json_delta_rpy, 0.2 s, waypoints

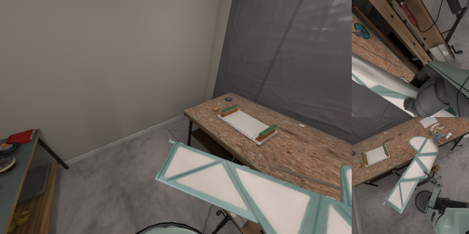R 119 -482 1155, 65 -67 36, 29 -22 -93, 11, tips 19 47 147, 27 76 151, 5 77 152, -17 76 147. Base. Head -8 37. Camera 115 -14 1818, 79 -11 -61, -14 -99 0

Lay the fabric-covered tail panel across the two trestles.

{"arm": {"position": {"x": 2.1, "y": 1.1, "z": 4.3}, "rotation": {"roll": -2.0, "pitch": -3.0, "yaw": 0.1}, "grip": 0.00, "thumb": {"thumb_x": 4.3, "thumb_y": 28.3, "thumb_z": -12.4}, "index": {"index_x": -0.7, "index_y": -25.7, "index_z": -9.5}, "middle": {"middle_x": 1.0, "middle_y": -17.6, "middle_z": -6.8}, "ring": {"ring_x": 1.6, "ring_y": -10.1, "ring_z": -3.5}}, "base": {"forward": 5.9, "left": 0.1, "turn_left": 1.1}}
